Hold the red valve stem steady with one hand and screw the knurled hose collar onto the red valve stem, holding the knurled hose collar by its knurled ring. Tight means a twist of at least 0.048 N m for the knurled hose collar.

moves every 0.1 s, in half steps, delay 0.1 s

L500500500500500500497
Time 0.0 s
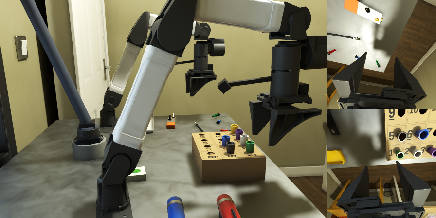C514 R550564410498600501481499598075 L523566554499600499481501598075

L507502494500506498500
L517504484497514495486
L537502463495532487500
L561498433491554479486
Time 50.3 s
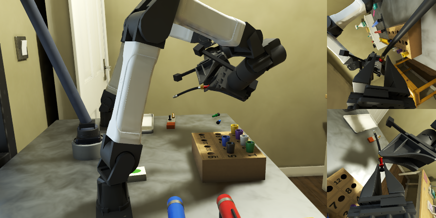C514 R531544474476548585539425553012 L526543477493530405546585524027

hold
hold
L504500501497500505496
hold
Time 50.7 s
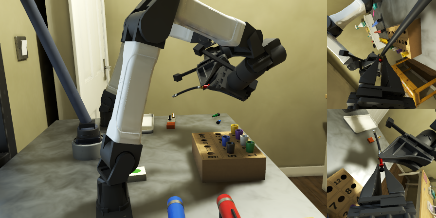C514 R530543474476547585539425553012 L526543477494530405546585524011

L504500501498500502500
L502500502502498498500
L500500502519496477500
L501500504539490454500
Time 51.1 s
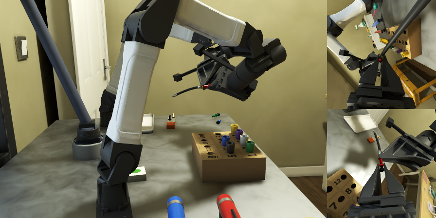C514 R530544474476547585539425553012 L526543477493531405546585524011

L503500505555484436500
L504500507560482431500
L506500509566480428500
L506498509570478427500
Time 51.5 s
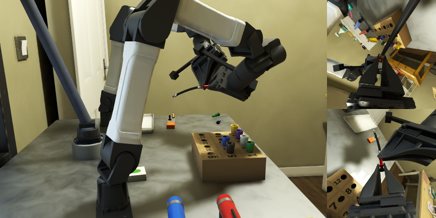C514 R530544474476548585539425553012 L527544476520560422570547554011

L507498511573476424500
L507500513575476422500
L505506513577476421500
L503512514580476425500
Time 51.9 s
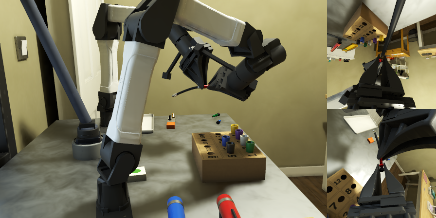C514 R530543474476547585539425553012 L527544477563567461567479571011

L503510514580476427500
L500508510578476429500
L497506507573478434500
L495506505570480437500
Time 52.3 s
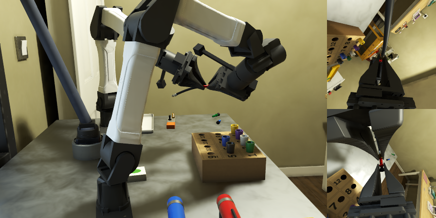C514 R530543474476547585539425553012 L528544478594535501529421553011

L494504501562482445500
L493508504552484456516
L491510506535490474500
hold
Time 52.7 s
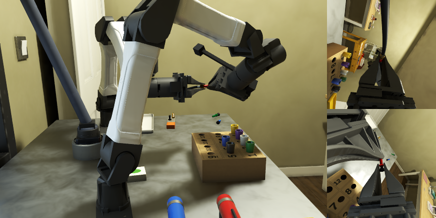C514 R530543474476547585539425553012 L527544479598496519492403523026

hold
L498504498498500502500
L503498497479506517500
L507486496458512534500
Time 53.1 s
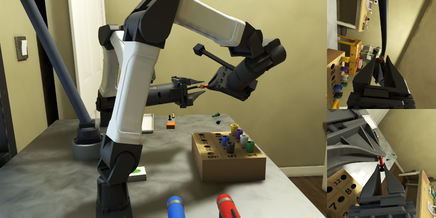C514 R530543474476547585539425553012 L528545479598496519492402519027

L502472500441518546500
L499478506434516554500
L498488509430516563500
L495490505427518570500
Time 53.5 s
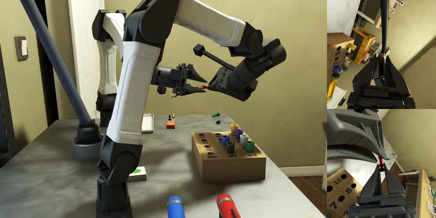C514 R530544474476548584538425554012 L529544478594533501528419551027

L492490502424520574500
L489488498421520577500
L489492498421520579500
L489498498424520581500
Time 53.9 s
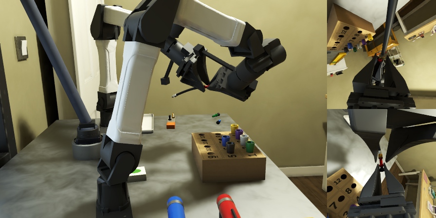C514 R530544474476548585538425553012 L528545477565567463565476572027

L494500499426520580500
L494502501429520577500
L495498503435518574500
L498494502437516567500
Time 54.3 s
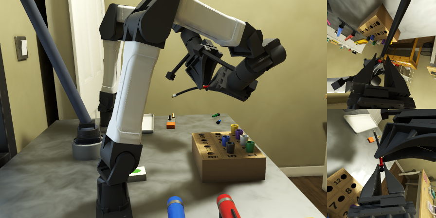C514 R530544474476548585538425553012 L527545476521560423569546555027

L501490504444512560500
L503490505450510552500
L505494505469506534500
hold
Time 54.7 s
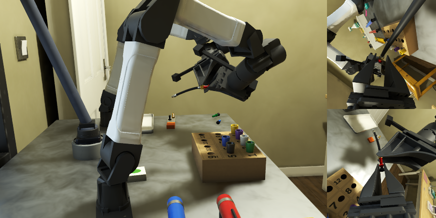C514 R530544474476548585538425553012 L527544477495532406548584526027

hold
L504498501499500504482
hold
hold
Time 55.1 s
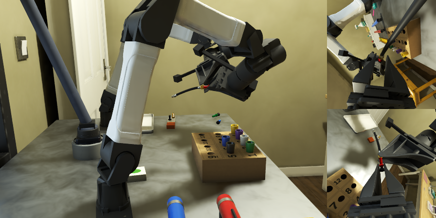C514 R530544474476548585538425553012 L527544477494530405546585524016

L502500502498500502496
hold
hold
L502500502502500498500
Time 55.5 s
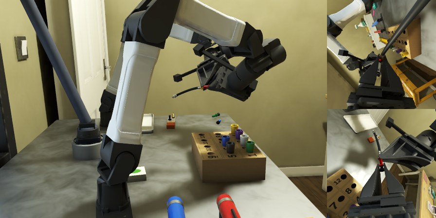C514 R530544474476548585538425553012 L527544477494530405546585524011

L502498500518496478500
L502498502539490452500
L503496503557484434500
L503498505562482431500
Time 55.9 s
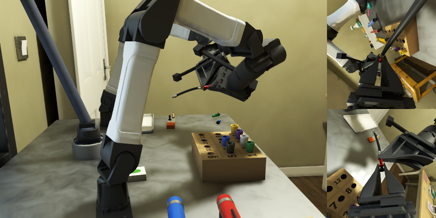C514 R530544474476548585538425553012 L526544476504545411559571538011

L506498507566482430500
L506498509568480427500
L507498511573478422500
L507498513576476419500
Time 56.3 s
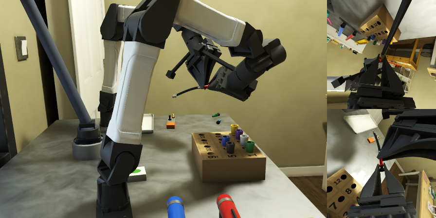C514 R530544474476548585539425553012 L527544476541568440573515567011

L505504513579476421500
L505510513581476422500
L503510514580476427500
L501506512578478429500
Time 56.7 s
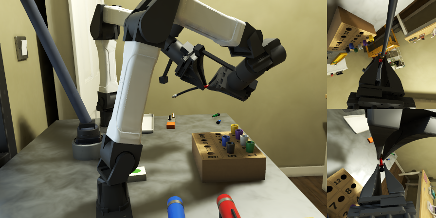C514 R530544474476547585539425553012 L528544478582555483550445567011

L498504511573478434500
L496504509568480440500
L495504507562482445500
L494506508554484455516
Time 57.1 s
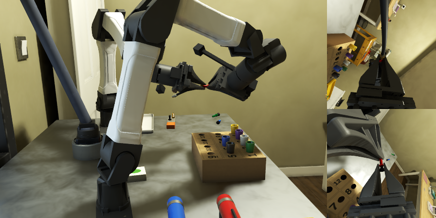C514 R530543474476547585539425553012 L528544478598513512508408538011

L492508508537488473500
hold
hold
L498504502498500502500
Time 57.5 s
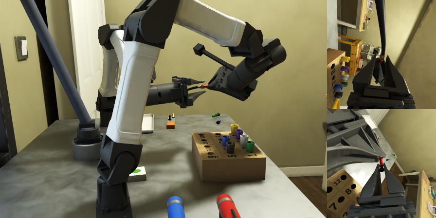C514 R530543474476547585539425553012 L527544479598493519490402519027

L504498499479506517500
L506490499460512533500
L502472502441516546500
L499478506433516556500
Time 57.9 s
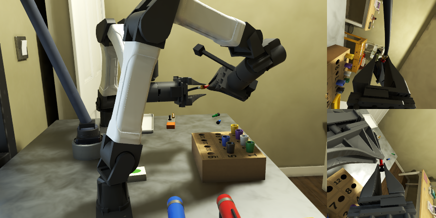C514 R530544474476548585539425553012 L529545478599512512507406533027

L497484507430516563500
L495488503429518567500
L492490500424520574500
L491490498423520577500
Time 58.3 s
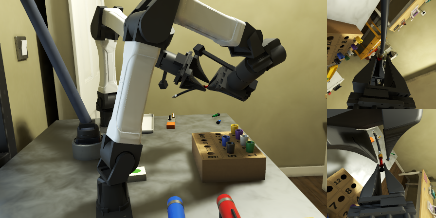C514 R530544474476548585539425553012 L529544478583553484549442565027

L491494498422520581500
L491498498424520581500
L494502499426520580500
L492502502430520579500
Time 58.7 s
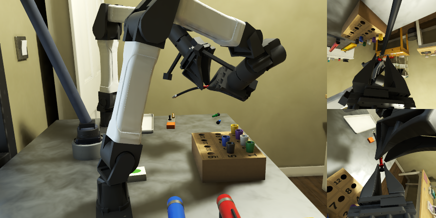C514 R530544474476548585539425553012 L528544477543568441572513568027

L497496503434518572500
L500492502437516567500
L502490502444514560500
L503492503452510550500
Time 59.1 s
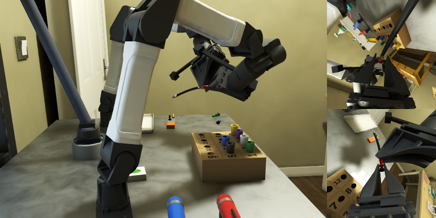C514 R530544474476548585539425553012 L527544476504546411559571539027

L503494503468506532500
hold
hold
L507502503499500504500
